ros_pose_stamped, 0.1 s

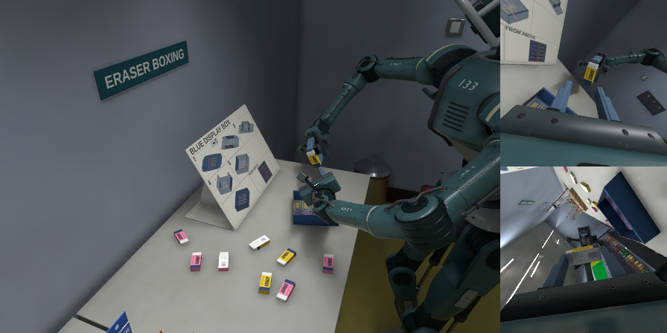R 459 -148 147, 14 99 -7, -48 1 -88, 59. L 463 -31 143, 12 -99 -9, -85 -15 51, 44. Base. Camera 539 937 728, 12 -86 -50, -99 -12 -3
right_pose: {position: {x: 0.4588, y: -0.1476, z: 0.1468}, orientation: {x: -0.695, y: 0.229, z: 0.117, w: 0.671}}
right_gripper: {position: 0.0589}
left_pose: {position: {x: 0.4632, y: -0.0310, z: 0.1428}, orientation: {x: 0.662, y: -0.326, z: 0.370, w: 0.565}}
left_gripper: {position: 0.0437}
base: {forward: 0.0000, left: 0.0000, turn_left: 0.000}

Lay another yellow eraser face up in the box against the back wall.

right_pose: {position: {x: 0.4528, y: -0.1489, z: 0.1463}, orientation: {x: -0.696, y: 0.223, z: 0.130, w: 0.670}}
right_gripper: {position: 0.0566}
left_pose: {position: {x: 0.4581, y: -0.0264, z: 0.1428}, orientation: {x: 0.646, y: -0.345, z: 0.379, w: 0.565}}
base: {forward: 0.0002, left: -0.0001, turn_left: 0.000}
